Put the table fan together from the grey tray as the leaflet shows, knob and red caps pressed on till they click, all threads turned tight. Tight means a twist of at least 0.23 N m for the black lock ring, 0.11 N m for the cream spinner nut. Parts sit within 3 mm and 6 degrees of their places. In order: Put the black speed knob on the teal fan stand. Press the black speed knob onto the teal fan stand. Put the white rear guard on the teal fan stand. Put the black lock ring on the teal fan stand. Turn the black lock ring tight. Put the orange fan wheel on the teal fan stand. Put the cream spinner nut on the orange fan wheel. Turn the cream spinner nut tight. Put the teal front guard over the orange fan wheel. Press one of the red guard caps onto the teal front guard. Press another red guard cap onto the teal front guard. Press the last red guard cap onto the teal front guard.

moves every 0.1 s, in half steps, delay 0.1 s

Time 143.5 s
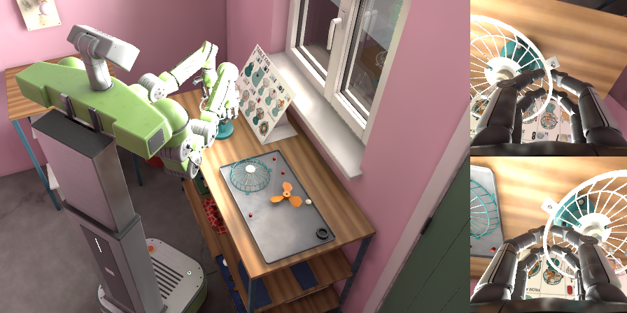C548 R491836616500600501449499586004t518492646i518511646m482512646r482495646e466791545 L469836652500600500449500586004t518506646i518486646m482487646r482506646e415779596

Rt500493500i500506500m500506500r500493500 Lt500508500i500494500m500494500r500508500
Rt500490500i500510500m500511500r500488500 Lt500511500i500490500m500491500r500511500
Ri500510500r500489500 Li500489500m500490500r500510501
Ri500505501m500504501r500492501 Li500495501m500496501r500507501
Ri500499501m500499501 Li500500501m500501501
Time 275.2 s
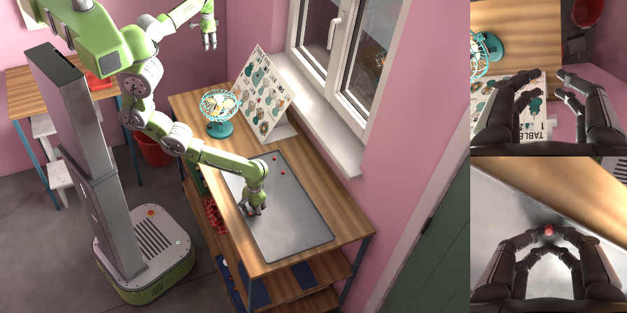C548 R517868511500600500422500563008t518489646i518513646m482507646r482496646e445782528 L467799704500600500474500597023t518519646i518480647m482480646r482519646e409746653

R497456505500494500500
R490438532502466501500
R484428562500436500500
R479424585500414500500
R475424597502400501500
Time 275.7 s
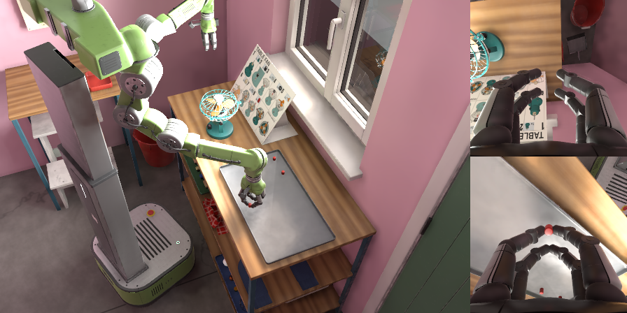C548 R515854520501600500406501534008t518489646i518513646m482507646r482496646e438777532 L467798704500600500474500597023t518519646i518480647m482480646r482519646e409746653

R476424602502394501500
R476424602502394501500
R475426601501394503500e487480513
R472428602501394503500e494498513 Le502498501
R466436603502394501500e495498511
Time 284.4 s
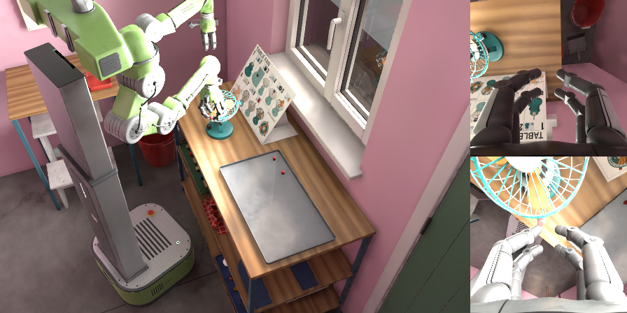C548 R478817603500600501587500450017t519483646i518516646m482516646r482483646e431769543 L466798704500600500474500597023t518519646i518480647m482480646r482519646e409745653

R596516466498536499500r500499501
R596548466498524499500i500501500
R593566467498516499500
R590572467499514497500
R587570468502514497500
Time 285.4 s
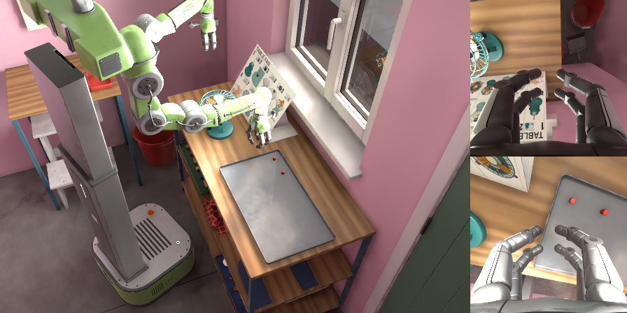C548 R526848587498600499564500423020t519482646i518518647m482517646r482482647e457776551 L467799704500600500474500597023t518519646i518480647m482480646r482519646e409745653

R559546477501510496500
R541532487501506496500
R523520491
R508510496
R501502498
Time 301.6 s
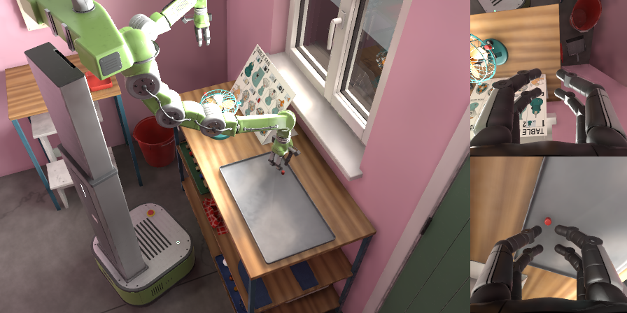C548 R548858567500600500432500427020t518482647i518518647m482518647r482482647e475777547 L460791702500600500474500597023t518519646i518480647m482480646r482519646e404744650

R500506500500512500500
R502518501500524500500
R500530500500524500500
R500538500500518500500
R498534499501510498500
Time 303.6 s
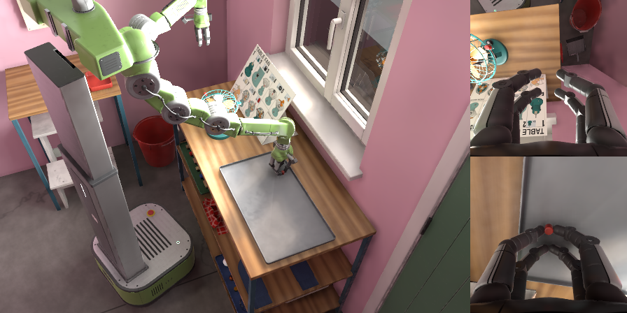C548 R549868568500600500420500440010t518488647i518514647m482507646r482493646e479776549 L460791702500600500474500597023t518519646i518480647m482480646r482519646e404744650

Rt500512495i500483493m500487493r500513493
hold
Rm500488494
hold
hold
R497478501
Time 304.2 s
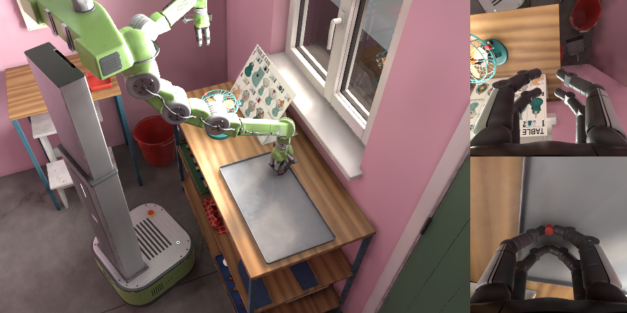C548 R549868568500600500420500440008t518489647i518513646m482506645r482495645e479776549 L460791702500600500474500597023t518519646i518480647m482480646r482519646e404744650

R494456505498504499500
R480440530498524499500
R463432557500548500500
R451430578499564502500
R445432591499574502500
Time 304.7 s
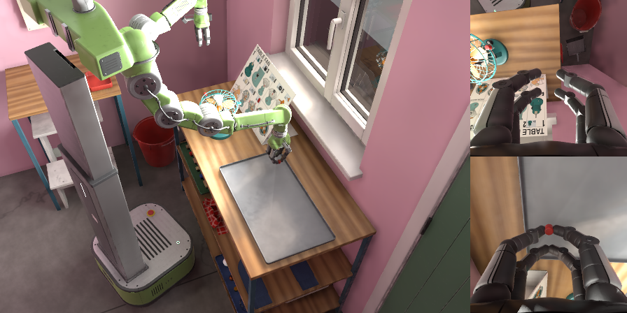C548 R544855576501600500408501462008t518489647i518513646m482506645r482495645e472779550 L460791702500600500474500597023t518519646i518480647m482480646r482519646e404744650

R443434597502578501500
R443434597502580501500
R442432596501578503500
R442432596501578503500
R443432597502578501500
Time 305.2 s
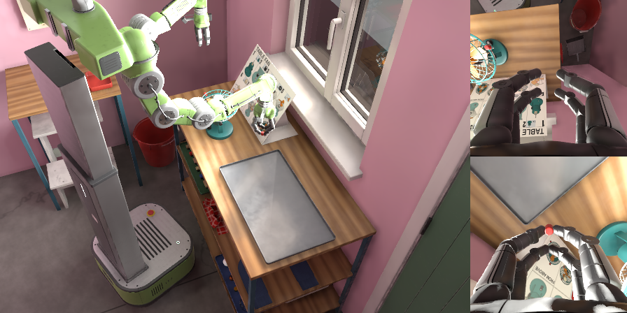C548 R527835605501600500408501540008t518489647i518513646m482506645r482495645e463778561 L460791702500600500474500597023t518519646i518480647m482480646r482519646e404744650

R443434597500580500500 L497498498
R441442598499580502500
R442450599501576503500
R446468589502566501500
R454486575502556501500
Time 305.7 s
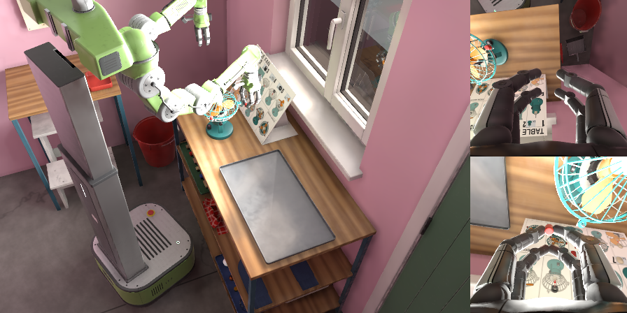C548 R512821632501600499457501590008t518489647i518513646m482506645r482495645e461772575 L459791702500600500474500597023t518519646i518480647m482480646r482519646e404744650

R467496552502540501500
R479498531502524501500
R488498514503512499500
hold
hold
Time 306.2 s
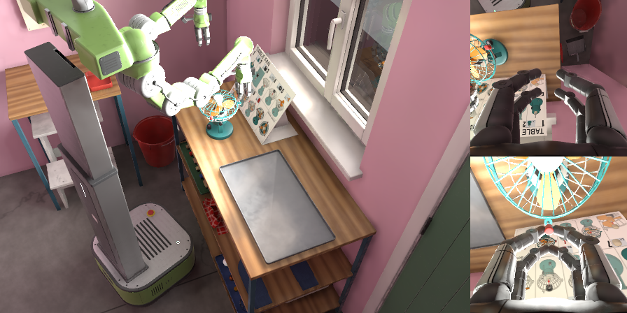C548 R507821640500600500478500598008t518489647i518513646m482506645r482495645e460771580 L459791702500600500474500597023t518519646i518480647m482480646r482519646e404744650

R499498497500500500500
hold
hold
hold
hold
R499498494
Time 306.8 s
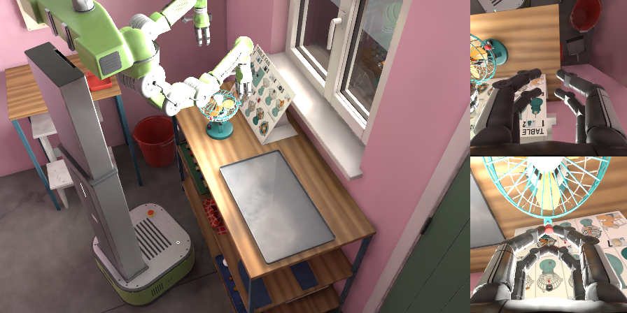C548 R507821640500600500478500598008t518489647i518513646m482506645r482495645e460771580 L459791702500600500474500597023t518519646i518480647m482480646r482519646e404744650

hold
hold
hold
R501514496
R502528494
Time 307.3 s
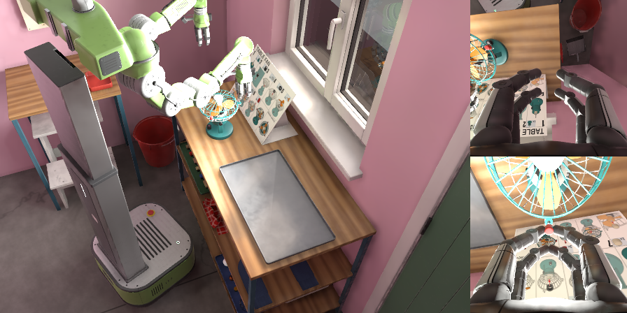C548 R508823640500600500478500598008t518489647i518513646m482506645r482495645e460771580 L459791702500600500474500597023t518519646i518480647m482480646r482519646e404744650

R501530496
R499524497
R498520496
R498516496
R498510496
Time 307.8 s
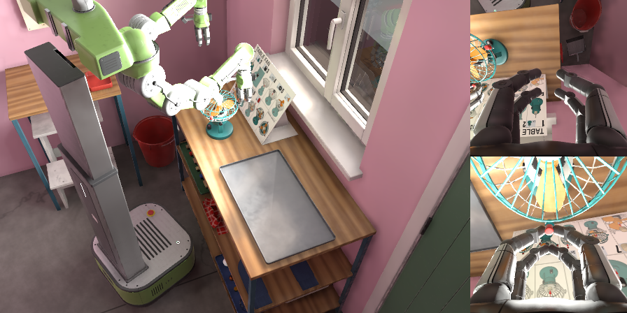C548 R508830640500600500478500598008t518489647i518513646m482506645r482495645e459773579 L459791702500600500474500597023t518519646i518480647m482480646r482519646e404744650

hold
hold
R499506497t500518491i500473486m500477487r500523487
R499512497t500527484i500460474m500465475r500535475
R498514496t500531480i500456469m500461470r500539469
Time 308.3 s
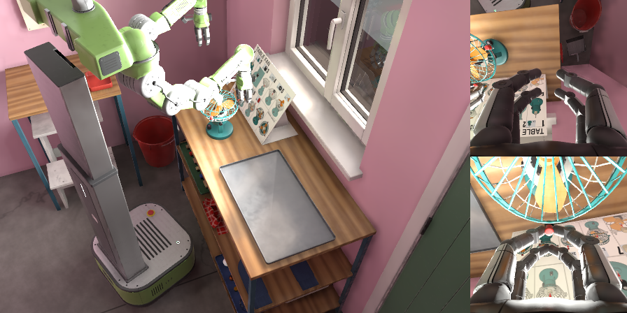C548 R508830640500600500478500598007t518490646i518512646m482505645r482495645e460773579 L459791702500600500474500597023t518519646i518480647m482480646r482519646e404744650

R498518496
hold
Ri500458471
R498510496
R498504496
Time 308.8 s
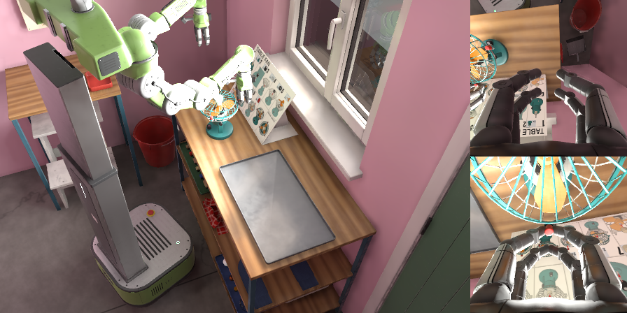C548 R508831640500600500478500598006t518490646i518512645m482504645r482495645e460773580 L459791702500600500474500597023t518519646i518480647m482480646r482519646e404744650

R498500496
R498496496
R498494496
R498496496
hold
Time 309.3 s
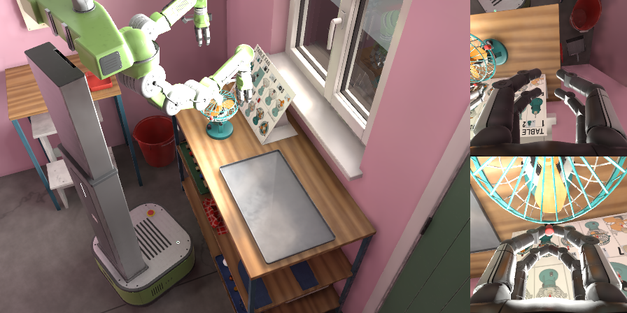C548 R508830640500600500478500598006t518491646i518512646m482504645r482495645e459774579 L460791702500600500474500597023t518519646i518480647m482480646r482519646e403744650

hold
R498490496t501525485i500463477m500468477r500533477
R498484496t501519490i500471485m500475485r500525485
R499482497t501513494i500479491m500483491r500518491
R500480500t500507498i500488496m500492497r500508497
R500482500t500503499i500493498m500497499r500503499
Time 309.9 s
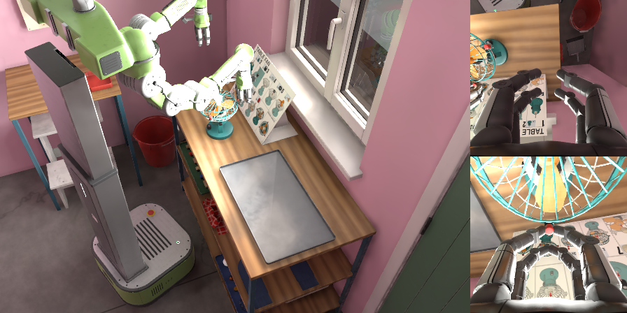C548 R508829639500600500478500598008t519490646i518513646m482505645r482495645e459774579 L460791702500600500474500597023t518519646i518480647m482480646r482519646e403744650

Rt499505498r500504498
hold
Rm500495498
Rt500502499i500497499m500497499r500504499
Rt500501500m500496499
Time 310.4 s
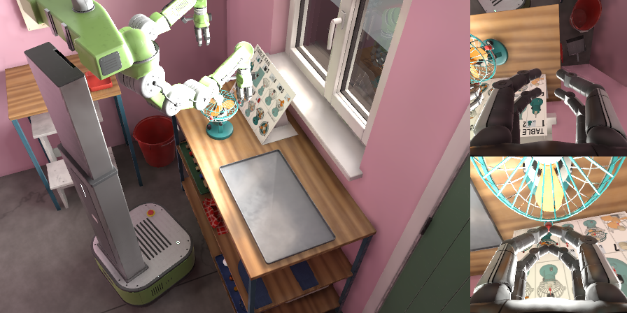C548 R508827640500600500478500598000t518493645i518509645m482506646r482494646e459773579 L459791702500600500474500597023t518519646i518480647m482480646r482519646e404744650

Ri500497499r500504498
Rt500498500i500501500m500500499r500500499
Rt500492501i500506501m500507500r500493500
Rt500489501i500510501m500512500r500488500
Rt500489502i500511502m500512501r500489501
R499498497t500494501
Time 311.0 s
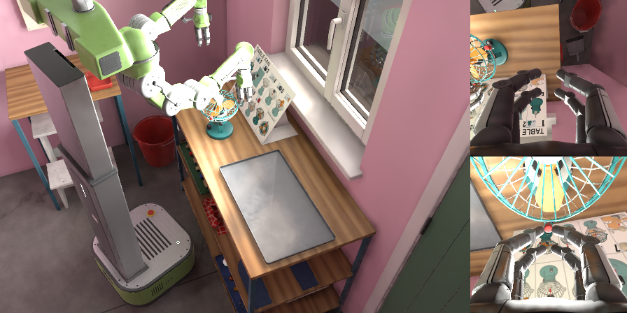C548 R508827640500600500478500598018t518483647i518517646m482516646r482484646e459773579 L459791702500600500474500597023t518519646i518480647m482480646r482519646e404744650

Rt500498500i500503500
Rm500501500
Rr500499500
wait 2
R501482498
R508462503
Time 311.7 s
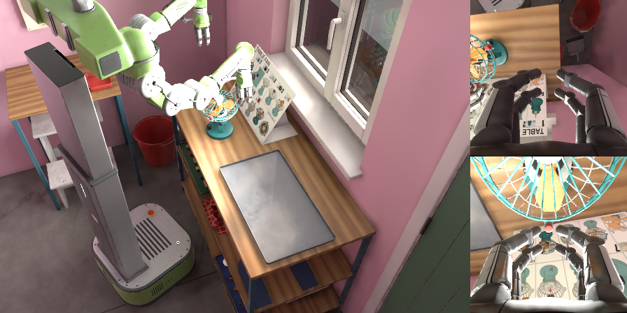C548 R508826640500600500478500598023t518481647i518519646m482519647r482481647e460772580 L459791702500600500474500597023t518519646i518480647m482480646r482519646e404744650

R521444519
R533432537
R536434544
R530444537
R521458526
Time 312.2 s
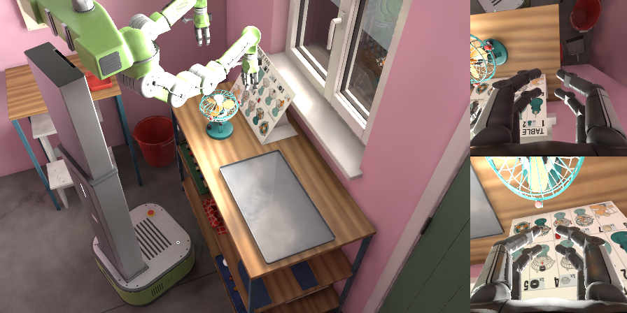C548 R516810649500600499478501598023t518481647i518519646m482519647r482481647e468757589 L460791702500600500474500597023t518519646i518480647m482480646r482519646e404744650

R511472515
R504486505
R501494498
R499498497
hold
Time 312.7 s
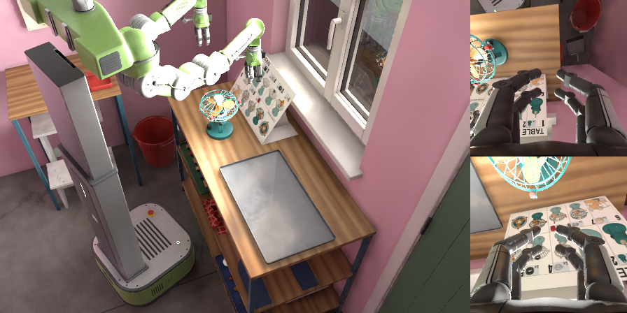C548 R518807652500600500478500598023t518481647i518519646m482519647r482481647e470752591 L459791702500600500474500597023t518519646i518480647m482480646r482519646e403744650

hold
hold
hold
hold
hold
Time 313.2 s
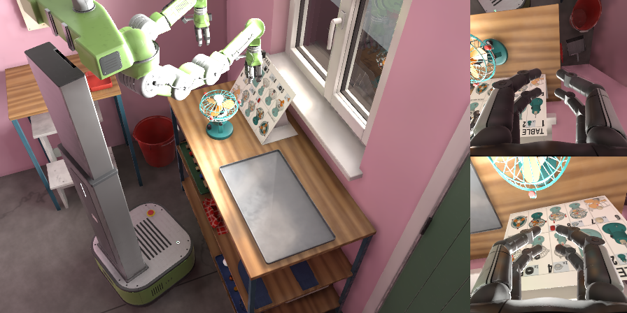C548 R519807652500600500478500598023t518481647i518519646m482519647r482481647e470752591 L459791702500600500474500597023t518519646i518480647m482480646r482519646e403744650

hold
hold
hold
hold
hold
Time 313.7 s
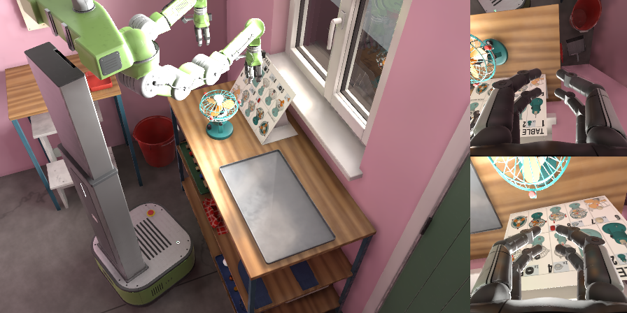C548 R518807652500600500478500598023t518481647i518519646m482519647r482481647e470752591 L459791702500600500474500597023t518519646i518480647m482480646r482519646e403744650

done
